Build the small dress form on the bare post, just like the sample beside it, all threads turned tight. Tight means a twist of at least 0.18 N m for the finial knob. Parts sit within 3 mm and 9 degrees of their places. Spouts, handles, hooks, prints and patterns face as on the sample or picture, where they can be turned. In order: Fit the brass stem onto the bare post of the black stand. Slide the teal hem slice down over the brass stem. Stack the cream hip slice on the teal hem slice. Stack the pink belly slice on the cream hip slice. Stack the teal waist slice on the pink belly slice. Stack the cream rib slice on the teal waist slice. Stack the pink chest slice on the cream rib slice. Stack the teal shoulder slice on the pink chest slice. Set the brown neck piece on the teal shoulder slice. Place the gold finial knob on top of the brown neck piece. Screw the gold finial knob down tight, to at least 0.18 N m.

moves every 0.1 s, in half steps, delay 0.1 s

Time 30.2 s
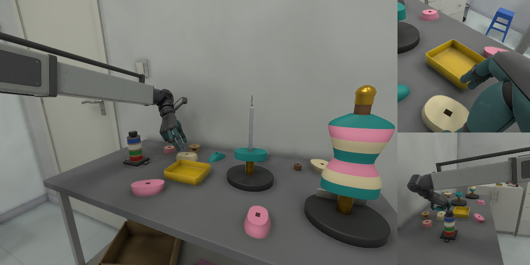C514 R481555426542590493486499401073t515503622i524592622m506592623r491531578l482532570e448506437

hold
hold
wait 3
R510514496
R517532494
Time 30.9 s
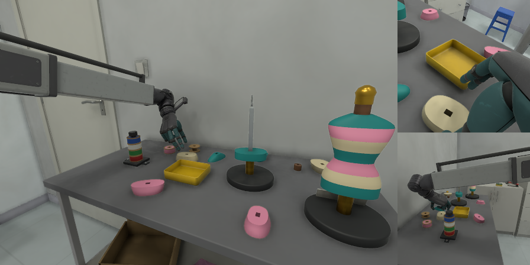C514 R481555426542591494486499401073t515503622i524592622m506592623r491531578l482532570e449507436

R518546495
R513552499t500501500i500498501
R508544497t500504500i500495501m500496500
R503528498
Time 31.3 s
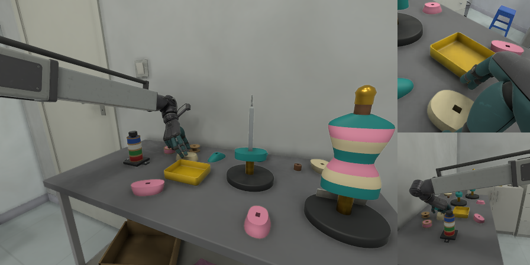C514 R484565425542591493486499401072t515504622i524591623m506592623r491531578l482532570e452515436

R500514500t500504499i500496500m500496499
Rt500503500m500496500
Ri500497500m500495500
Rt499502500i500495500m500495500
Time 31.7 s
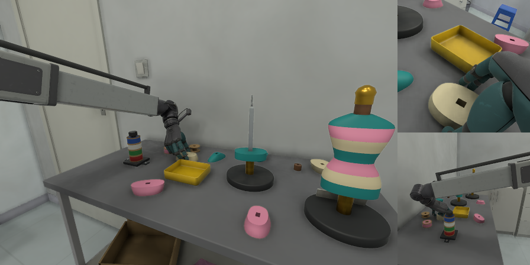C514 R484568425542591493486499401062t516509622i524585623m506586623r491531578l482532570e451517436

Rt499503500i500495500m500495500
Rt500503500i500496500m500495500
Rt500503500i500496500m500495500
Rt500499500i500495500m500499500
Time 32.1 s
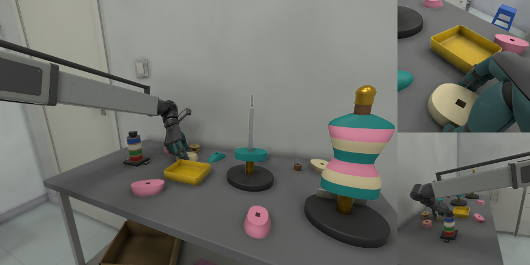C514 R484567425542591494486499401055t515511622i524581623m506581623r491531578l482532570e451517436

Rt500504500i500499500m500498500
Rt501513499i500496500m500494499r500499497l501500498
Rt501522496i499492499m500490497r500499496l501499496
Rt501524495i499489499m500488497l502499496
Rt501524495i499487499m500486497r500499496l502499496
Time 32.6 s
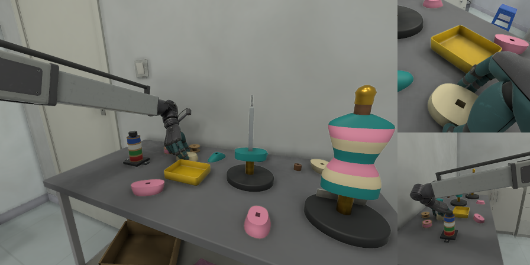C514 R484567425542591494486499401051t515513622i524580623m506580623r491531576l483531567e451517436

Rr500499496l501500496
Rr500499496l501499496
R502484499r500499496l501499496
R502464499r500499496l501500497
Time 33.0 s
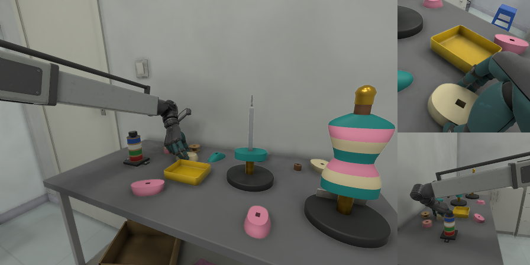C514 R484567425542591494486499401051t515513622i524579623m506579623r491530572l484530562e451516436

R513440487
R528426473r500499496l500501498
R540418458498498501500
R547418451r500500496l500500498
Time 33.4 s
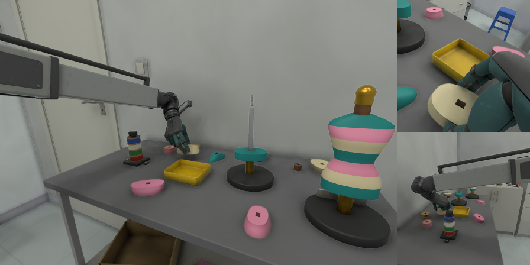C514 R488554421542591494486499401051t515513622i524579623m506579623r492528568l484531558e455503431

R549420446500496500500
R550420445
R549420443r500500497
R549420446499498498500
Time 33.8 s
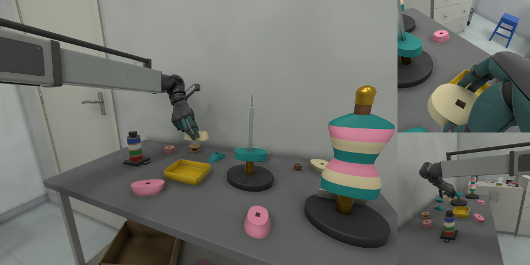C514 R498537410541591495489500401051t515513622i524579623m506579623r492528566l484531556e463488420

R548418444499496498500
R546418445
R544420446500498500500
R544418446499498498500
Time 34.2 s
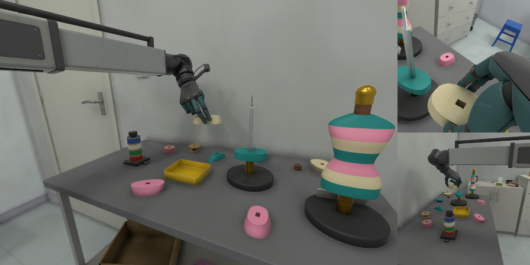C514 R508520399542591496491500400051t515513622i524579623m506579623r492528565l484531556e471473409

R544418446499498498500
R544422449499498498500
R537436458
R529452470
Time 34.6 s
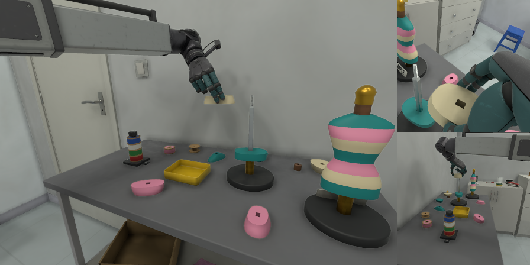C514 R517504388542591496492500400051t515513622i524579623m506579623r492528565l484531556e477460400

R518474484
R507490496
hold
hold
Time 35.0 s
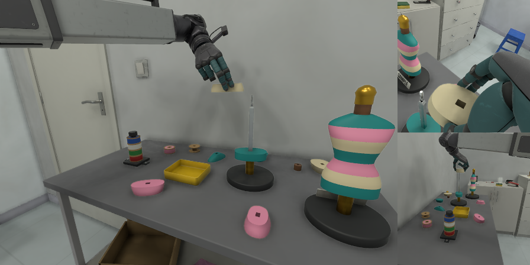C514 R520499385542591496492499400051t515513622i524579623m506579623r492528565l484531556e479457398

hold
hold
Rt502524495r500501498
R499502503
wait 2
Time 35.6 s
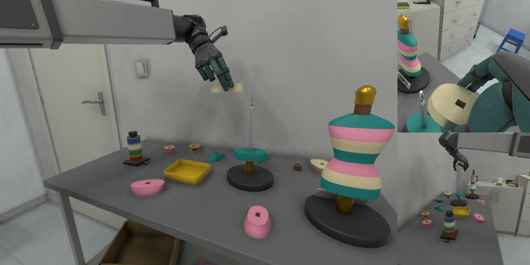C514 R520499385542591496492499400051t515513622i524579623m506579623r492529565l484531556e479457398

hold
R523500495
R545500488
R565500483
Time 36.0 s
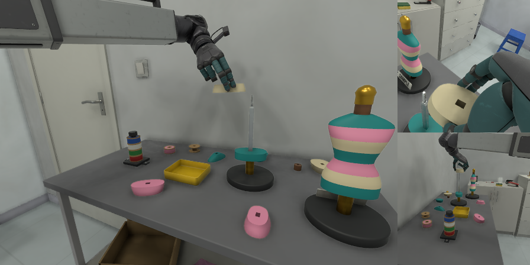C514 R524499384542591496492499400051t515513622i524579623m506579623r492529565l484531556e483457397

R573500480
R560504486
R539506490
R517510497502500499500
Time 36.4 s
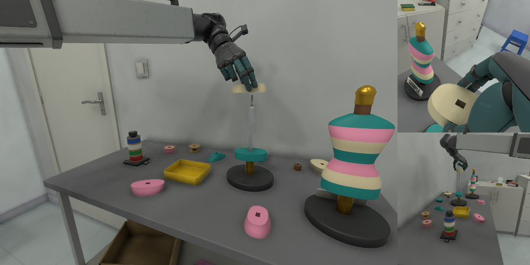C514 R536500381542591496492499400051t515513622i524579623m506579623r492529565l484531556e494458395

R504514500
R500522500
R498530501
R500536500
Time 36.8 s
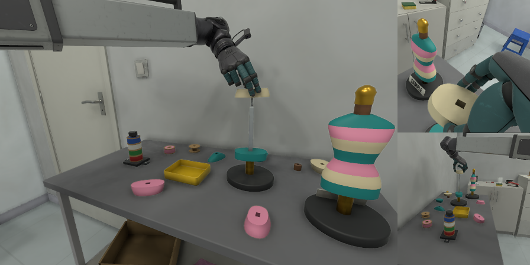C514 R537505380542591497492500400051t515513622i524579623m506579623r492529565l484531556e495462395

R499536503
R501536502
R501542502
R500562500
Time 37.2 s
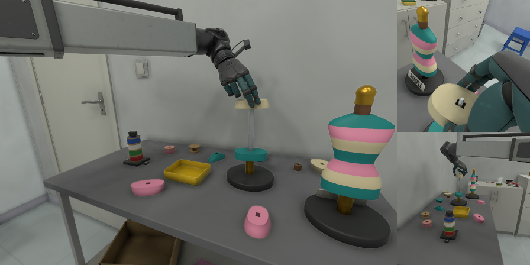C514 R537513380542591497492500400051t515513622i524579623m506579623r492529565l483531556e495469395

R498582501t503524495
R498598501
R501602502
R501588502
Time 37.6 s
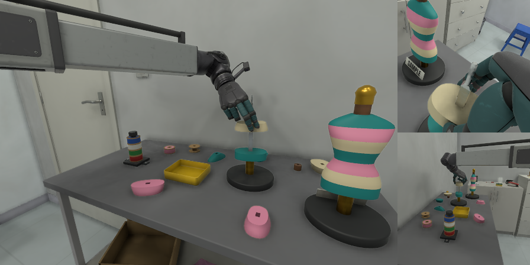C514 R537532380542591497492500400051t516513622i524579623m506579623r492529565l484531556e495486395

R501570502
R498548501
R500530500t501518496i499491499m500490498
Rt500506499i500497500m500497499r500500499
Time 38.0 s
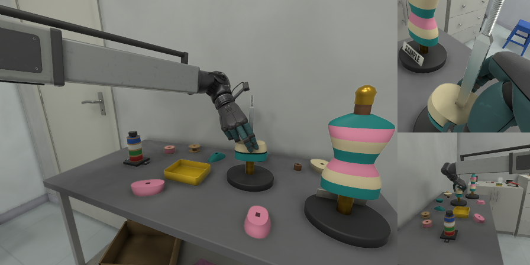C514 R537544380542590497492500400051t516513622i524579623m506579623r492529565l483531556e495496395

R501500502t500499500i500501500m500501500r500500499l500500499
Rr499500500l499500500
R501498502t500499500r499500500l500500501
Rt500499500i500501500m500501500r500501500l500500501
Rt500497500i500503500m500503500r501500500l501500500
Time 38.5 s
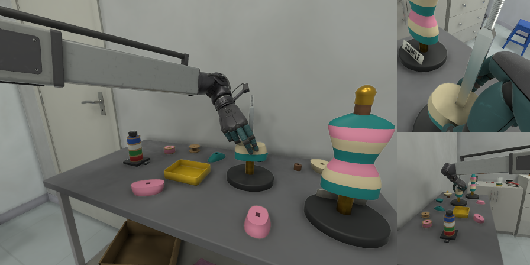C514 R537544381542591497492500400055t516511623i524581623m506581623r492529565l483531556e495496395

Rt500494500i500507500m500507500r500500503l500500502
Rt499497500i500505500r499501505l500501506
Rm500503500r499501506l500501510
Rl500500506
